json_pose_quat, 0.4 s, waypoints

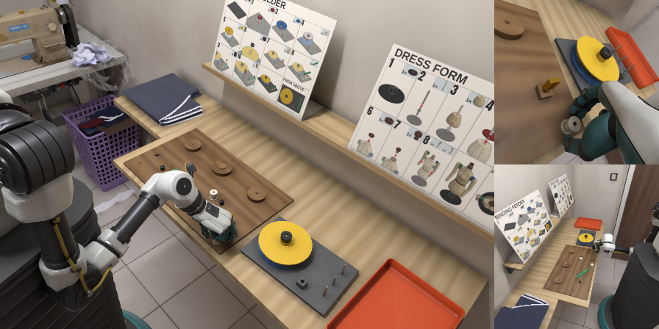R 345 -327 35, -1 0 -100, 45 -90 0, 34, tips 15 22 124, 24 71 125, 6 71 125, -10 40 66, -21 39 59. Base. Camera -245 -697 919, 67 34 -66, 51 -86 8
{"arm": {"position": [0.345, -0.327, 0.035], "rotation": [0.000, -0.973, -0.229, 0.003], "gripper": 0.034, "thumb": [0.015, 0.022, 0.124], "index": [0.024, 0.071, 0.125], "middle": [0.006, 0.071, 0.125], "ring": [-0.010, 0.040, 0.066], "little": [-0.021, 0.039, 0.059]}, "base": [0.000, 0.000, 0.000]}

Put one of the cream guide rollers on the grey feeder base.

{"arm": {"position": [0.346, -0.327, 0.032], "rotation": [0.000, -0.973, -0.229, 0.002], "gripper": 0.022, "thumb": [0.015, 0.026, 0.124], "index": [0.024, 0.063, 0.125], "middle": [0.006, 0.065, 0.125], "little": [-0.021, 0.039, 0.060]}}
